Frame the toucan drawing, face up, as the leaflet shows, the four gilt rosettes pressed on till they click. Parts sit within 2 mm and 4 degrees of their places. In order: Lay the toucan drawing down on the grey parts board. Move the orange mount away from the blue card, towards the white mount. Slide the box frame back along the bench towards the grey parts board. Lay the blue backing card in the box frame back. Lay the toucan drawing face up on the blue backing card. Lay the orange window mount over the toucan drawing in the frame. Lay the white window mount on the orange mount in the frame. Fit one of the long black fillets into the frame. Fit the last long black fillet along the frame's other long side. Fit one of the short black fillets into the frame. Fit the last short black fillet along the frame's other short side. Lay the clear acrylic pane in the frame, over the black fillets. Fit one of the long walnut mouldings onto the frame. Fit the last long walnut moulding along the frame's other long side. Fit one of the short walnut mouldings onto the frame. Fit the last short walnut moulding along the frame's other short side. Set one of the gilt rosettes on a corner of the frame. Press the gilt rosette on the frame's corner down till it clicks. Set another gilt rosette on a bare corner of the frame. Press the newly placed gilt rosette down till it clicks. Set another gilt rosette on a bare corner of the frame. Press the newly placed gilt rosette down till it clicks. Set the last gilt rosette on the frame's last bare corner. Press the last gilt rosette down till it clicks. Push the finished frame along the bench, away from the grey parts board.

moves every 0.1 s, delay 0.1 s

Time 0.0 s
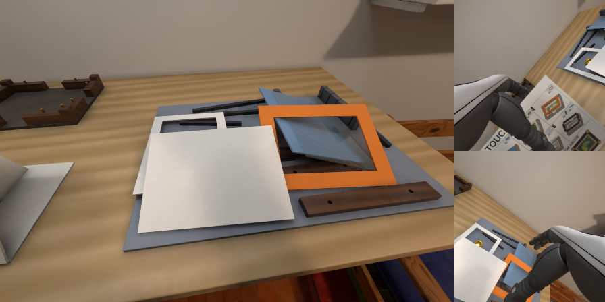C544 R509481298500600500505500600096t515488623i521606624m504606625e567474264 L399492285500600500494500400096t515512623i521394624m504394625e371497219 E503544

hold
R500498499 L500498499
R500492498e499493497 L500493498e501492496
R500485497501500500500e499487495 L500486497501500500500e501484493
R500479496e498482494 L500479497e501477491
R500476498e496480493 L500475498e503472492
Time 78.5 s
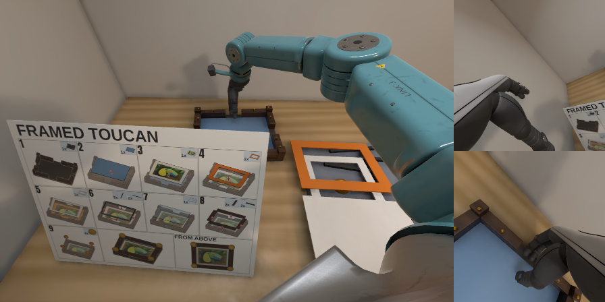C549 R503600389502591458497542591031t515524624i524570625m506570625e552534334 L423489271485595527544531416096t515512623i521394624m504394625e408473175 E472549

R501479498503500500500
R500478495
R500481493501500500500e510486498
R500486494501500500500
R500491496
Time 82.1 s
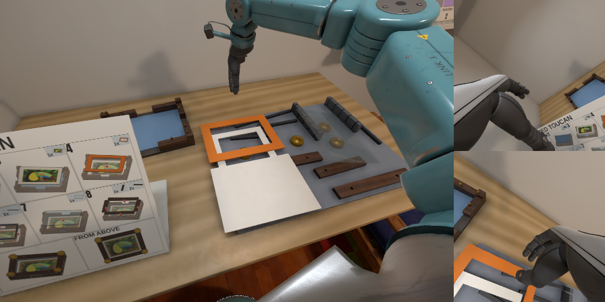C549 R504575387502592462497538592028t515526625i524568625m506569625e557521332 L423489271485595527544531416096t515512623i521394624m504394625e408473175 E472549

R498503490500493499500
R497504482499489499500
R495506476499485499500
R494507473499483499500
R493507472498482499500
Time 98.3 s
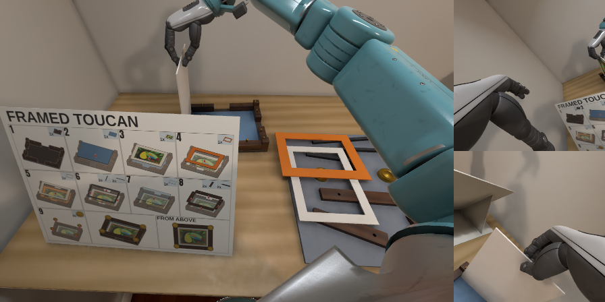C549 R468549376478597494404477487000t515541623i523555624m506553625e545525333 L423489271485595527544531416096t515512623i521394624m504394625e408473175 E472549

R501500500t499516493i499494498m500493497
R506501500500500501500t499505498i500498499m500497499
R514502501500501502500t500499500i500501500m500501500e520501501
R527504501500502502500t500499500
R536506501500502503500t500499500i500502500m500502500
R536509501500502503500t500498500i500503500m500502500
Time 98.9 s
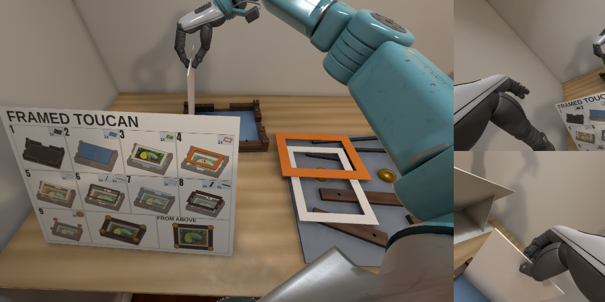C549 R478550376475597495404474489002t515539624i523556624m506555625e558528333 L423489271486595527544531416096t515512623i521394624m504394625e408473175 E472549

R532512501t500494500i500506500m500508500
R529512501500501501500t500487500i500513501m500513500
R529513501500501502500t500483500i500517501m500517500
R529516501t500482500i500518501m500517500
R528520501500501501500i500511500
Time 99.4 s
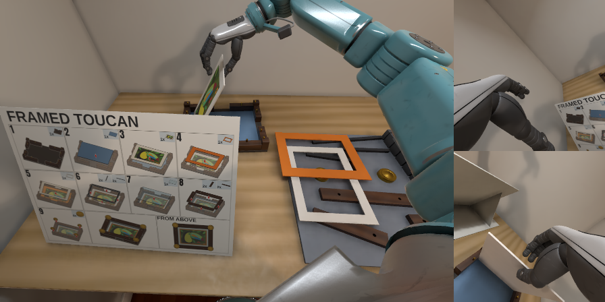C549 R492556377471596496405471491030t515525624i523571625m506569625e571533331 L423489271486595527544531416096t515512623i521394624m504394625e408473175 E472549

R527523501500501501500i500504500
R527523501500501502500e522507492
R524526501499501502500e520509490
R521529501500501502500e516511492
R519531500500501501500
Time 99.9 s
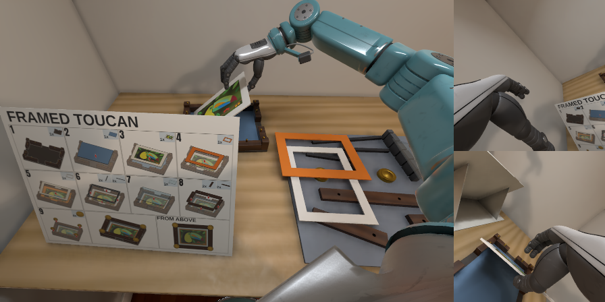C549 R507571378468595497406468493048t515515624i523578625m506578625e584540326 L423489271485595527544531416096t515512623i521394624m504394625e408473175 E472549

R518532501500502501500
R517540500500502502500
R516548501500502503500
R511546501500502503500
R505537500
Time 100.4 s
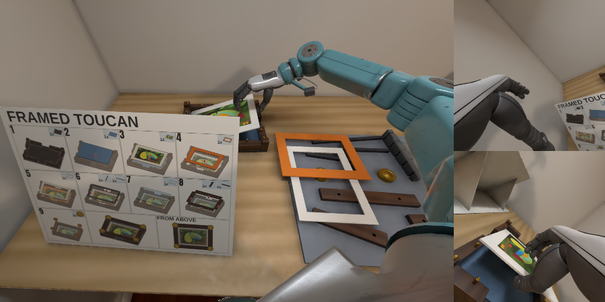C549 R515590378465594498407465496048t515515624i523578625m506578625e589546323 L423489271485595527544531416096t515512623i521394624m504394625e408473175 E472549

R501526499
R499517500t500500501
R502509500
R506503500500500498500
R509500500t501502500
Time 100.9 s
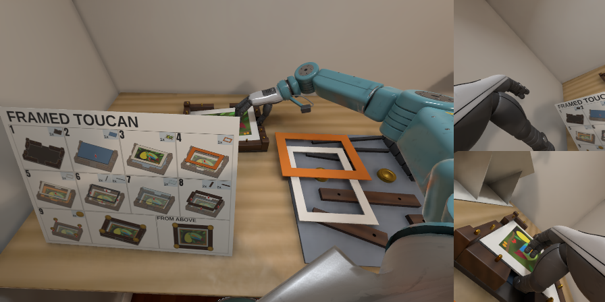C549 R516600378464593498407464496048t515515625i523578625m506578625e588552322 L423489271485595527544531416096t515512623i521394624m504394625e408473175 E472549

R509498501500500498500e504493499
R508494501500500498500
R506488500500500497500
R503483500
R500478500500500498500t500499500
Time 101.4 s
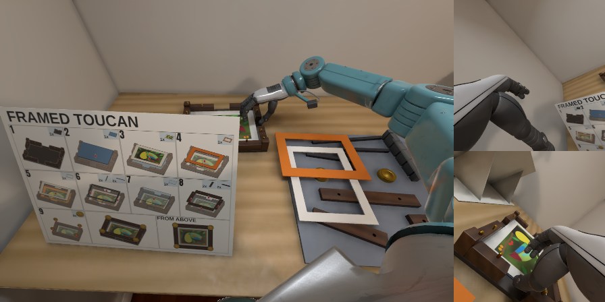C549 R520597378468595498405468496047t516516625i523578625m506578625e590549322 L423489271485595527544531416096t515512623i521394624m504394625e408473175 E472549

R498478500
R496479500500500499500
R497485500500500499500
R498490500
hold
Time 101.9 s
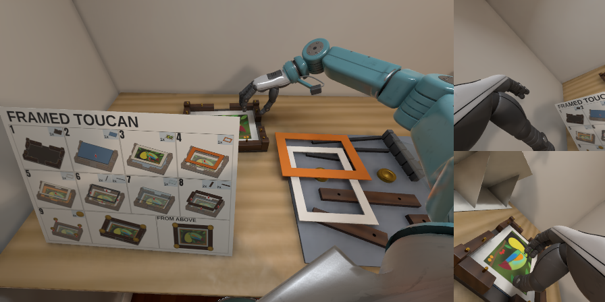C549 R519587378470596498405470497048t515515625i523578625m506578625e591545322 L423489271485595527544531416096t515512623i521394624m504394625e408473175 E472549

R499499500
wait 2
R500500500
hold
B500495495
B502484483
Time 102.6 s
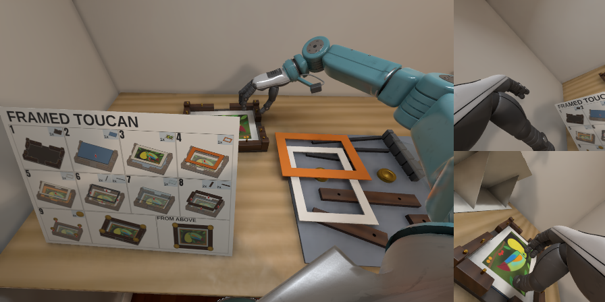C549 R519587378470595498405470496048t515515625i523578625m506578625e592545322 L423489271485595527544531416096t515512623i521394624m504394625e409473176 E472549

B504471470
R503502502500500500500 B505465464
B505471471
B503486486
hold
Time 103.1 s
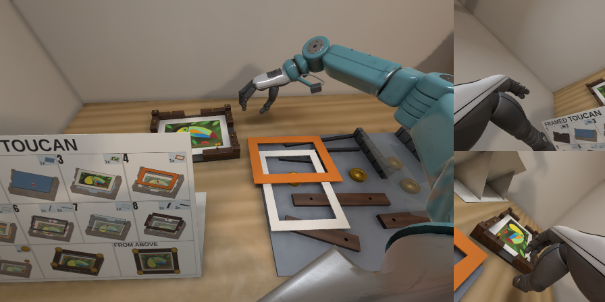C549 R518587378470595498405470496048t515515625i523578625m506578625e590545321 L423489271485595527544531416096t515512623i521394624m504394625e407473175 E472549

hold
hold
hold
hold
hold
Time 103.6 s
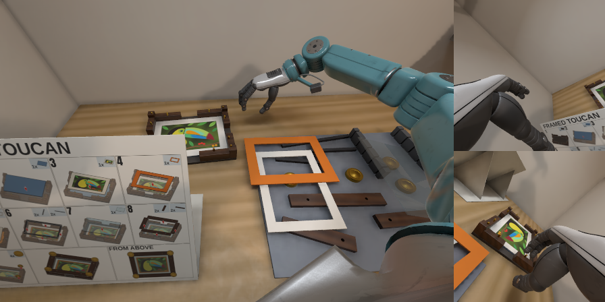C549 R519587378471596498404471496048t515515625i523578625m506578625e591545322 L423489271485595527544531416096t515512623i521394624m504394625e408473175 E472549

hold
hold
R499500494500500497500t500505500i501495500m500495500
R497500486500500493500i501490500m500490500
R494499476501500489500t500505500i500495500m500496500
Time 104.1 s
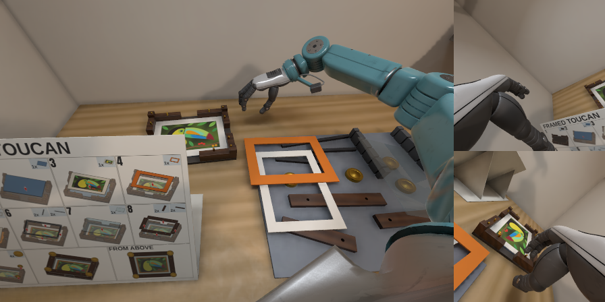C549 R518587376474596498404474496044t515517625i524576625m506576625e592544321 L423489271485595527544531416096t515512623i521394624m504394625e408473175 E472549

R492499468501500485500t500505500i500495500m500495500
R492499464501500482500t500504500m500497500
R492499462500499481500t500505500
R491500462500499482500t500503499i500498500m500499500
R491501462500500482500t500511498i499494499m500496499
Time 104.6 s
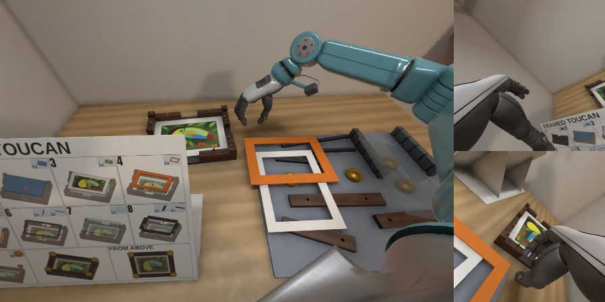C549 R516587361500600500400500496031t516523625i524569625m506569625e595539320 L423489271485595527544531416096t515512623i521394624m504394625e408473175 E472549

R491500462500500482500t500503500i500499500m500499500
R492501463500500481500t500507499i499497499m500496499
R492505467501500481500t499496501i500503501m500502501e478492513
R493511473501500482500
R495515482500500484500
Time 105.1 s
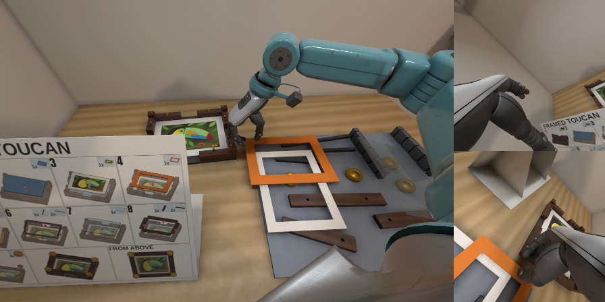C549 R513588342533594502406533496021t516530624i523566625m506566624e588536325 L423489271485595527544531416096t515512623i521394624m504394625e408473175 E472549

R496518489500500487500
R498516495500500491500t500499500
R499511498500500494500
R500505500
R499502500
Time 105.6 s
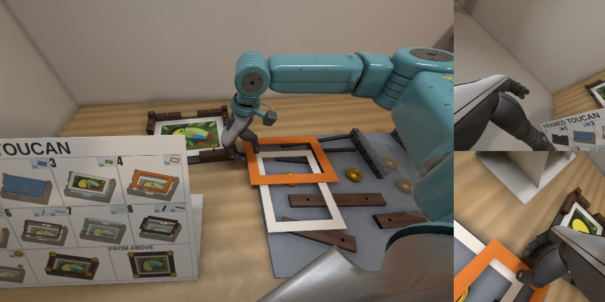C549 R512595336553585502415553496027t515526624i523568626m506568625e577537329 L423489271485595527544531416096t515512623i521394624m504394625e408473175 E472549

hold
R500500500
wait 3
R499500500
hold
hold
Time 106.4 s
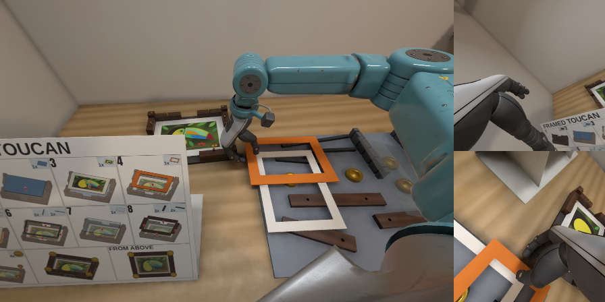C549 R512595336553585502415553496027t515526624i523568626m506568625e577537329 L423489271485595527544531416096t515512623i521394624m504394625e408473175 E472549

hold
R501507500
R501513500
R502516500500499499500
R502515500
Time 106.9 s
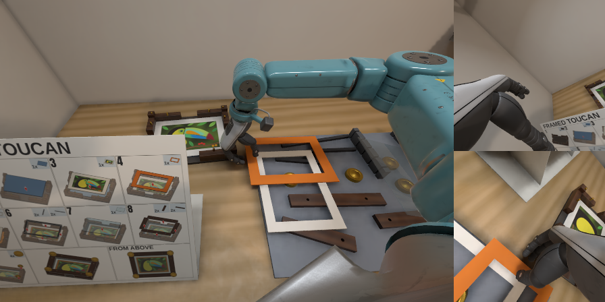C549 R512600336553585502415553496027t515526624i523568626m506568625e577539329 L423489271485595527544531416096t515512623i521394624m504394625e408473175 E472549

R503512500
R506508500
R508504500
R509501500
R510500500
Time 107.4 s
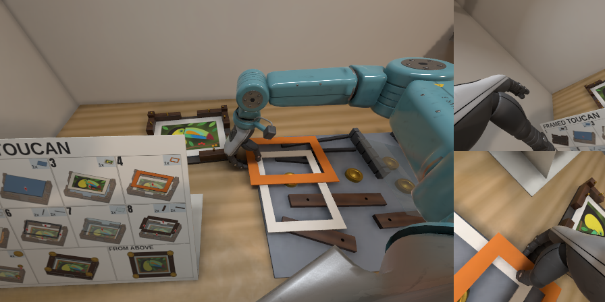C549 R515603336553585503416553496027t515526624i523568626m506568625e580541328 L423489271485595527544531416096t515512623i521394624m504394625e408473175 E472549

R510499501
R506496501
R502494500
R500495500
hold
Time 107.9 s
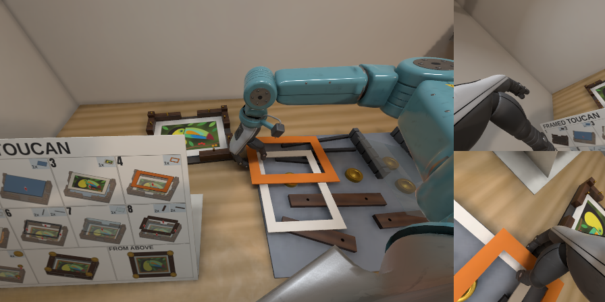C549 R518602336553585503415553496028t515526624i524568626m506568625e582540327 L423489271485595527544531416096t515512623i521394624m504394625e408473175 E472549

hold
hold
R499498500500500499500t500505500i500493500m500495500
R498496500500500497500
R497495500500500496500t500505500i500493500m500494500
R497495500500500496500t500504500i500493499m500494500
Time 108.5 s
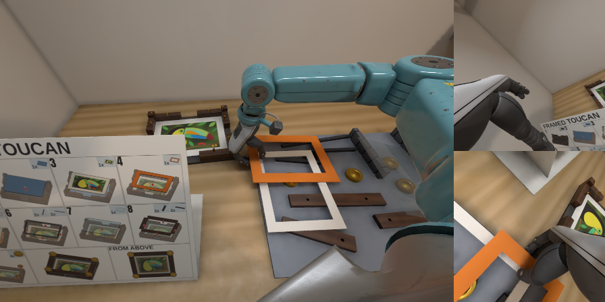C549 R517600336556583503417556496018t515530624i524562626m506564626e580539328 L423489271485595527544531416096t515512623i521394624m504394625e408473175 E472549

R498495500500500497500t500504500i500493499m500495500
R498494500501500497500t500504500i500493500m500494500
R498494500501500497500t500499500i500500499m500494500
R498493500500500496500i500501500m500494500
R500492500m500494499
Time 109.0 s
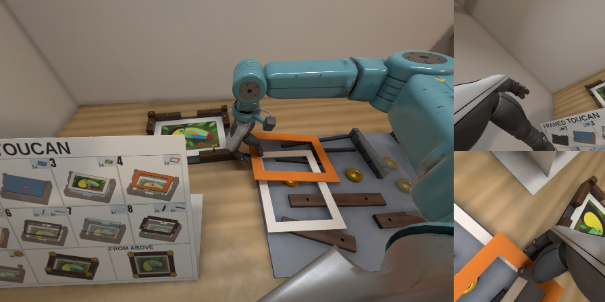C549 R517597336561580503421561496010t515531625i524557626m506556626e577538329 L423489271485595527544531416096t515512623i521394624m504394625e408473175 E472549

R502490500t501507498i499496499m500498498
R504485500500500499500t501517495i498490497m499495496e502490500
R506479500500500498500t503526491i497486495m499492494
R507476500500500497500t502523491i498488496m499489494
R508475500
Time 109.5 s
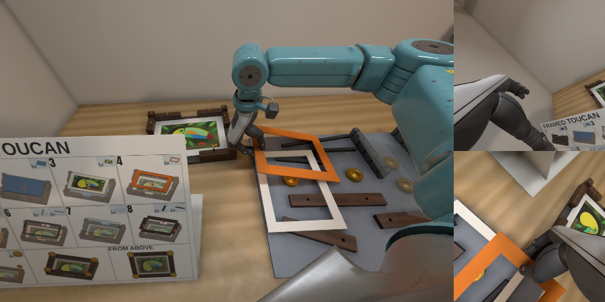C549 R519589336563577503423563496000t515537623i523553624m506553624e577534329 L423489271486595527544531416096t515512623i521394624m504394625e408473175 E472549

R509474500500500499500m499489494
R511472501t502521492i498490496m499489495
R516467501500500504500
R523462501499500509500
R530460501499500514500t502523491i498490496m500490495
